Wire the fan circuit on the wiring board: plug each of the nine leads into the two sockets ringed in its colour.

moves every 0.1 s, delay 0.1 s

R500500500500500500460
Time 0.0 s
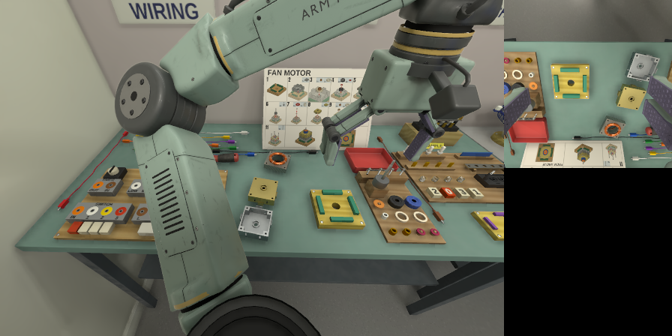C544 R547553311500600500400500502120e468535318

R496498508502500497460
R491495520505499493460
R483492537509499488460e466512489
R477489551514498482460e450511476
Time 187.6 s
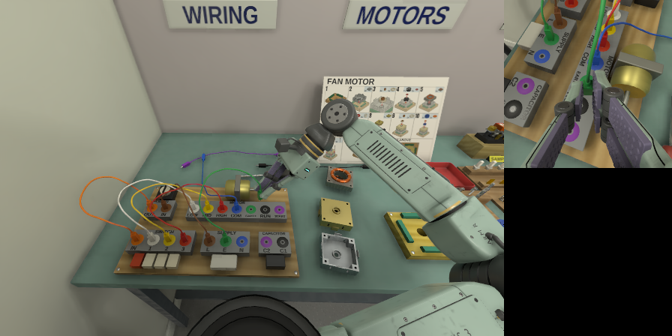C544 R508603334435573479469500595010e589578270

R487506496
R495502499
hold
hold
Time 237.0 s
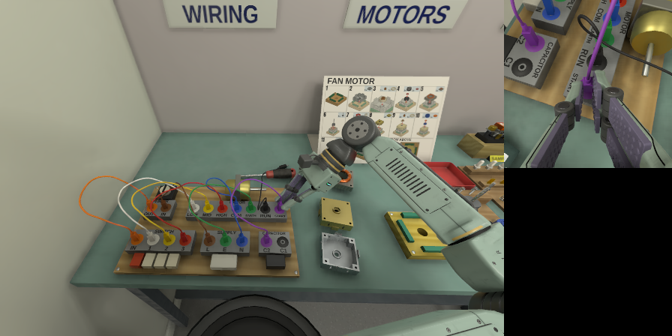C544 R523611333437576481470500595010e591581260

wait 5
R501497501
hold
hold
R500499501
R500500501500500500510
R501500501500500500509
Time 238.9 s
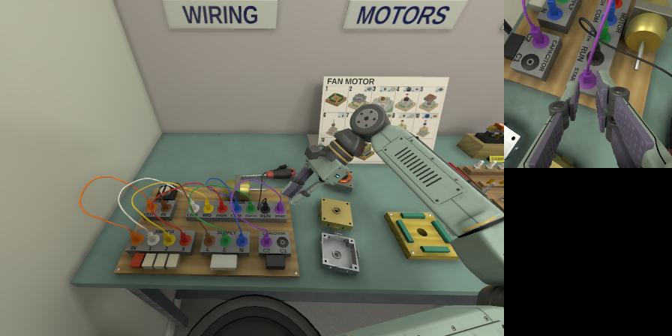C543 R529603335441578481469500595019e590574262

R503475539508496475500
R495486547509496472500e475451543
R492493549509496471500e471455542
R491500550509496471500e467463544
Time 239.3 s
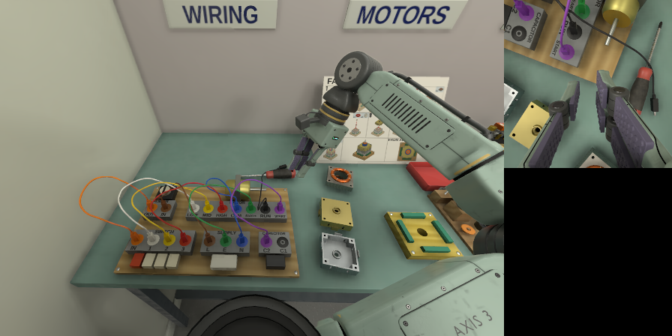C544 R532592349470595488465501594019e583555275

R491506550510496472500e466471541
R492516547511497472500e469486541
R492524541511497472500e474500539
R492531534510497474500
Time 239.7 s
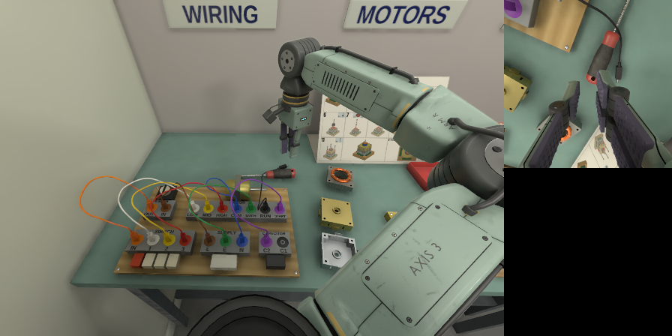C544 R529594369510599500461504592019e570543293

R493534526509497477500
R496530517507498484500
R497523512505498491500
R498514506503499496500
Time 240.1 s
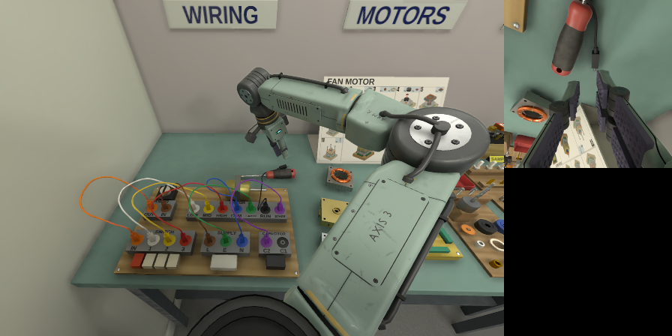C544 R526607381540591512459506591019e561545305

R499506502
hold
hold
R501507501496500504500
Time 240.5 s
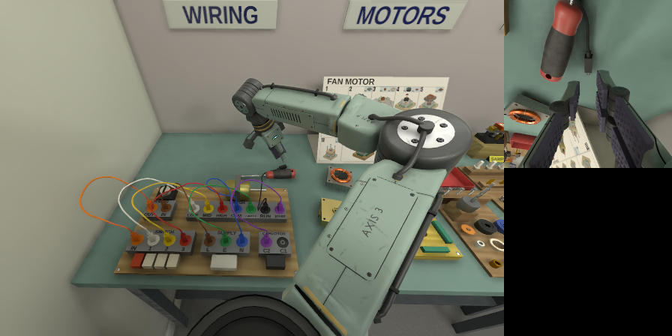C544 R526610382544589514459505591019e560547307

R502514502492501507500e500510505
R502518502491502508500
R501517502494501506500
R500515500497500503500
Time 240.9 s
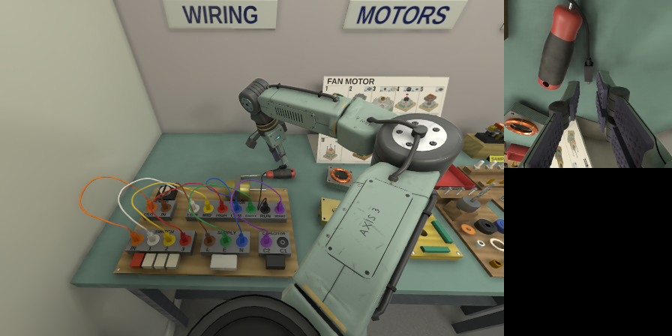C544 R526615383537593506460510591019e560550309

R501513499
R500509499
R501506499
R500503500
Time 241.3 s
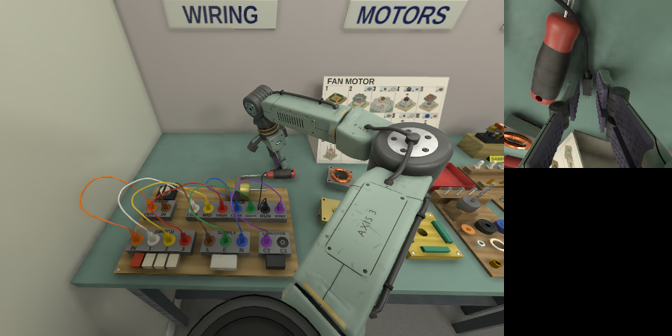C544 R526620383534594503459512591019e561554310

hold
R500502500500500500481
hold
hold
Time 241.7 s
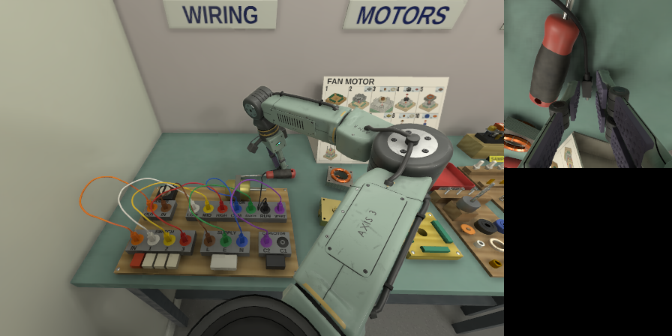C543 R526621383534594504459511591017e561554310

R501501500
hold
hold
hold
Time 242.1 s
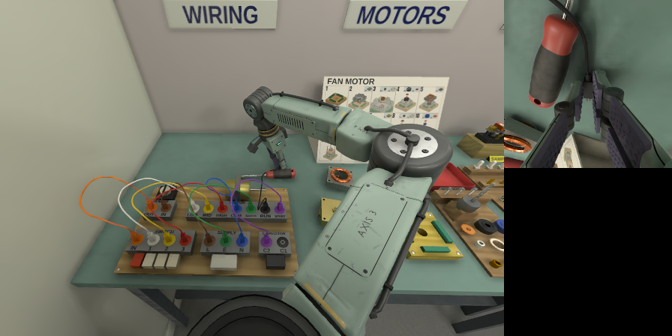C544 R526621383534594504459511591010e561554310

hold
R501488498
R501473497499500502500e500487494
R502455495497501510500e504484489
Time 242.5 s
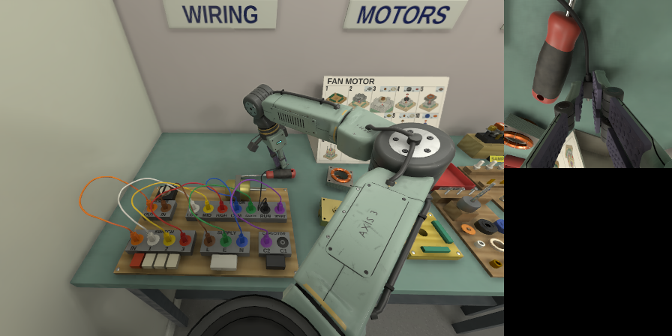C544 R527618382534594503459511591010e561553309

R503445493494502517500e508487485
R506441485492503522500e513491481
R507447475492503524500e517497478
R508461461492503525500e526505470
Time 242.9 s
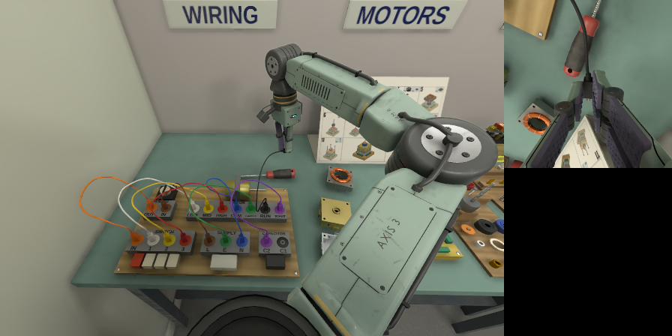C544 R528595378510599495459509591010e564548303

R510475448492503526500e534514460
R511489439491503526500e538522452
R511498437491503526500e535521446
R509503435491503526500e531521440
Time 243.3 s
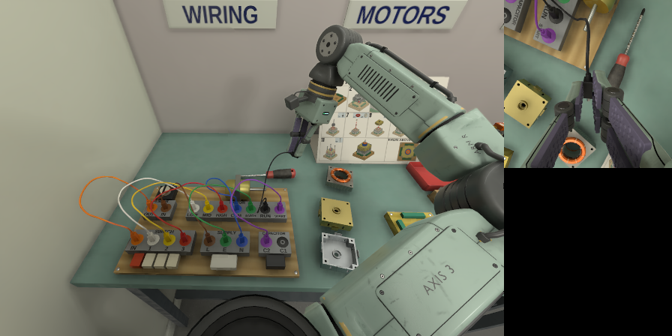C544 R532586356473595485461504592010e577552287

R507505437492503525500e526528440
R504509436491504526500e523541439
R501513437491504526500e517548440
R496521441492504525500e510553443
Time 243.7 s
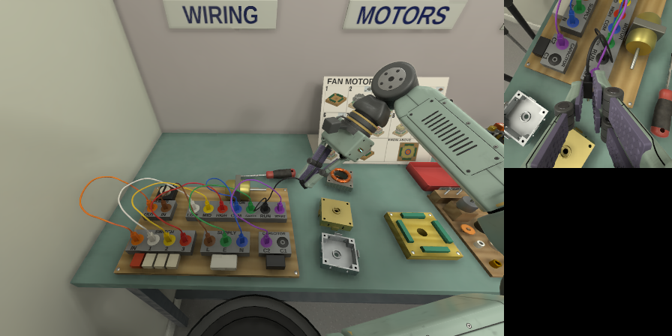C544 R535589330441577478466500594010e589564262

R490528448492503523500
R481533464494502518500
R474534479496501512500e495546482
R472526489e496532491
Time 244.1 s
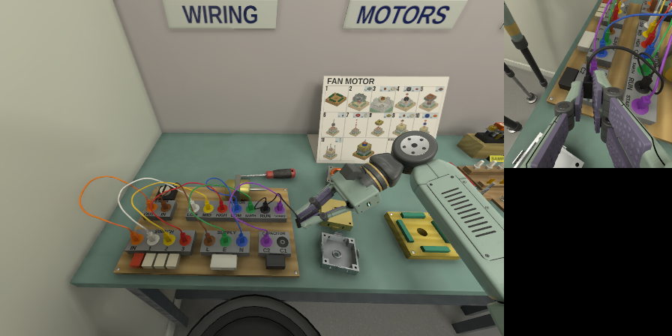C543 R530600311420555475470499595010e591586240

R476516492499500502500
R487506496
hold
R500500500
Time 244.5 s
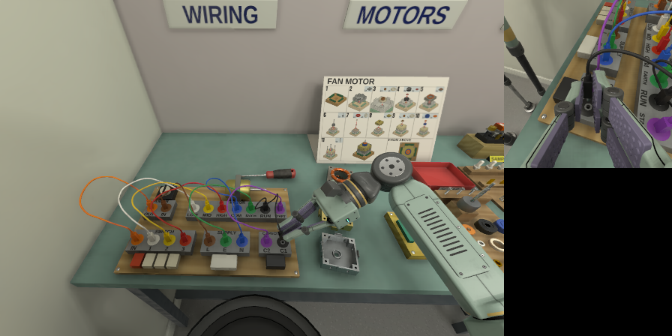C543 R522606308418552475470500595010e590595238

hold
R500501500
R501506500
R501510501500500501500
R501510501
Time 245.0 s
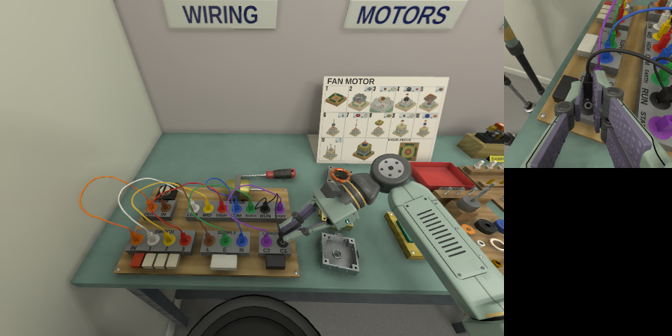C544 R522608308418552475470500595010e590596238

R501508501
R501506501
R501505501
hold
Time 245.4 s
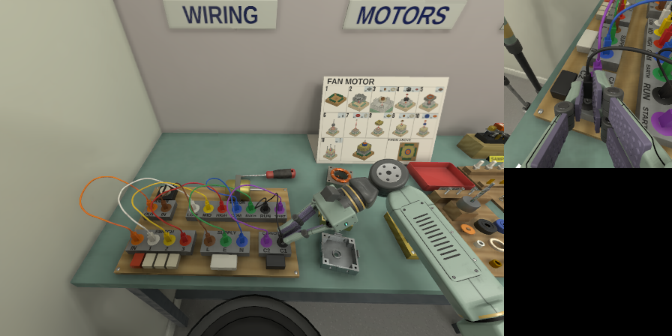C543 R522610309418551474470499595010e589598238

hold
R501502501503500490500
R503501502505500482500
R503500502507500478500
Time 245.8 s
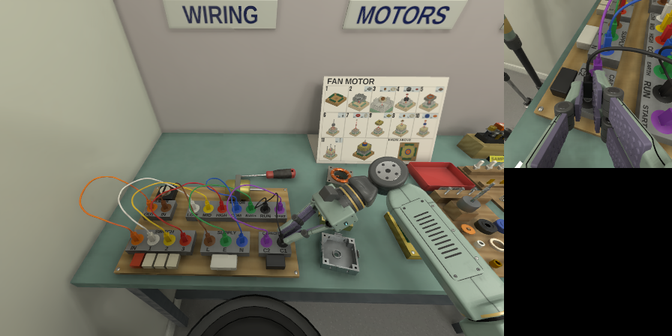C543 R522610309422557476470499595010e590597238

R503500501506501480500
R502504501504501486500
R502508501
R502511501
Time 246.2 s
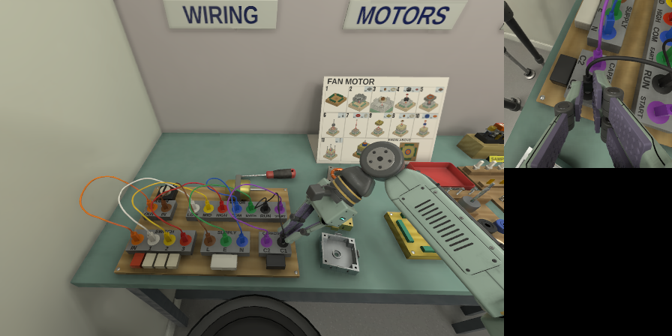C543 R523610309436575481470499595010e591586238

R501511500
R500509500
hold
R499508500
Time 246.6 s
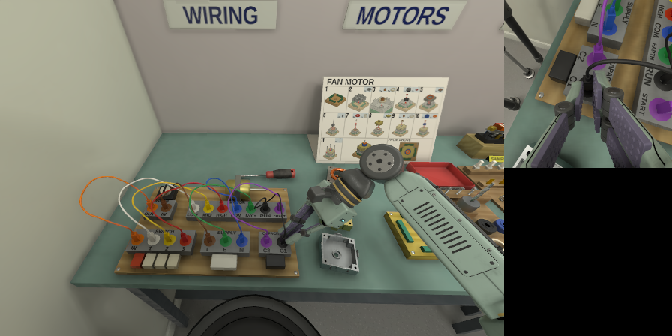C543 R524612309436574481470499596010e591587238

hold
R499507500
R499502500
R499498500
R499497500
hold
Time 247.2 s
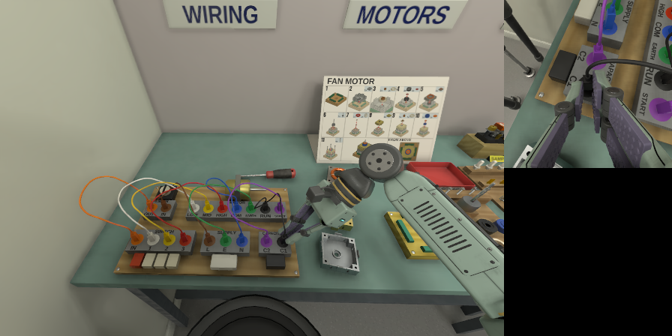C544 R524611309437575481470500596010e591586238

hold
R500499500
R500501500500500501510
R500501500500500501509
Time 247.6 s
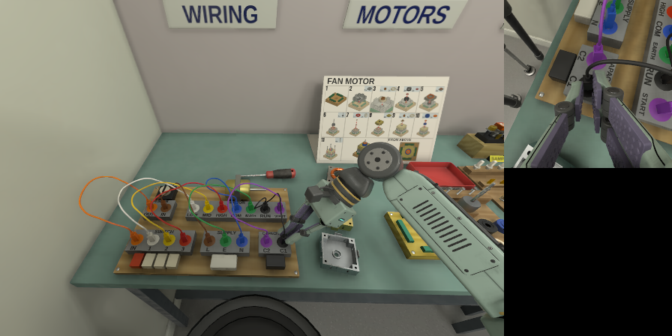C544 R523611309438576481470500595010e591585238

hold
hold
R501499500
R507490502e500492500
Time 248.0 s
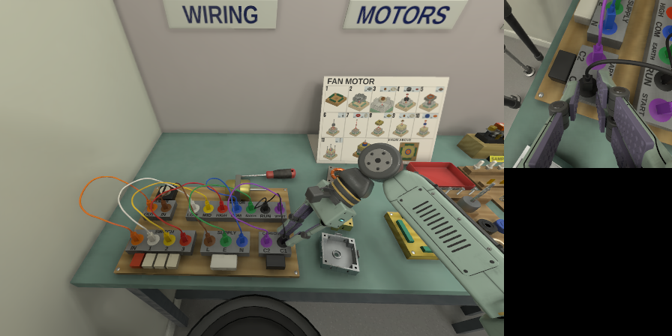C544 R523611309437576481470500595019e591586238

R515478504500500500540e501486501
R521463507500500500540e501478505
R524452508500500500540e501473508
R517449505500500500540e500470508
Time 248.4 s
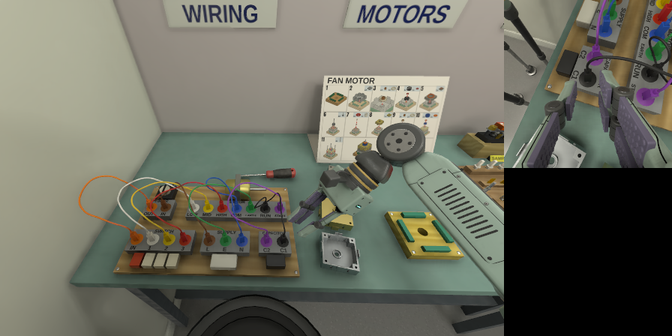C544 R530600311437576481471499596029e591581239

R509451502500499500540e499473507
R503460501500499500538e498476507
R501471501
R500485500
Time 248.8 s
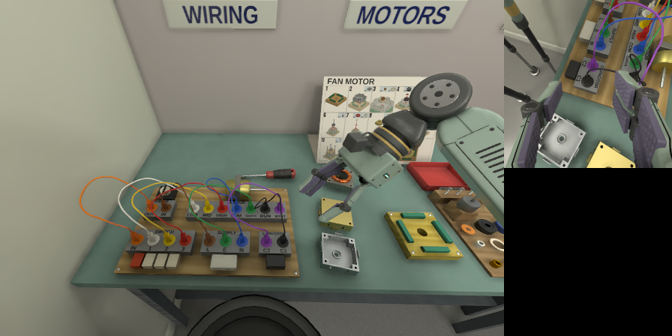C544 R534581312438576481470499595064e591569242

hold
hold
hold
hold
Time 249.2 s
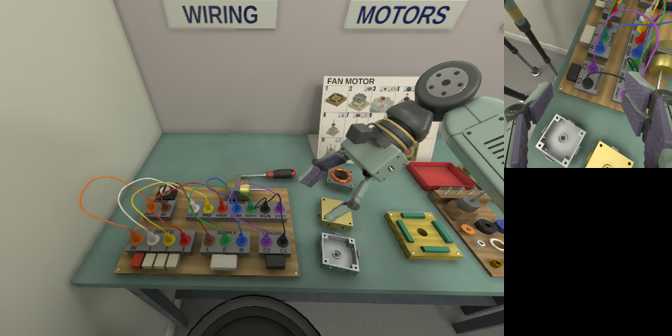C544 R534579312438576481470499595080e590567242

hold
hold
hold
hold
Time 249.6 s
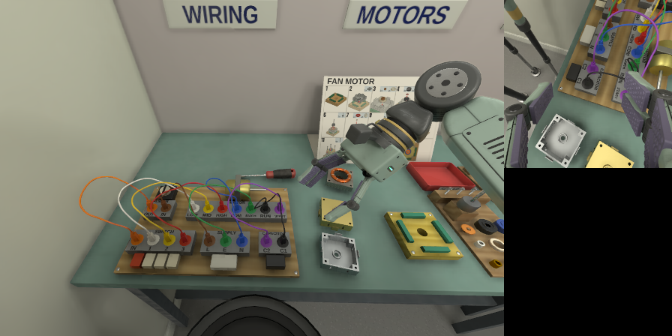C544 R534579312438576481470499595080e590567242

hold
hold
hold
hold
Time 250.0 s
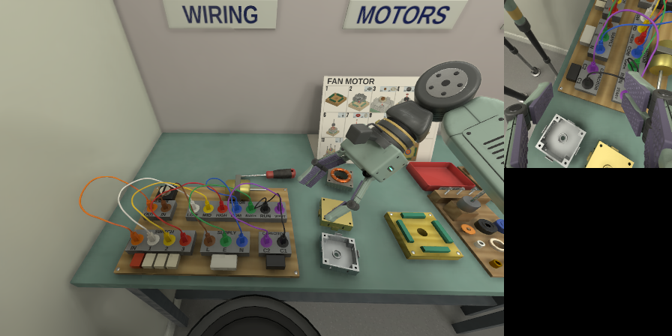C544 R534579312438576481470499595080e590567242

done
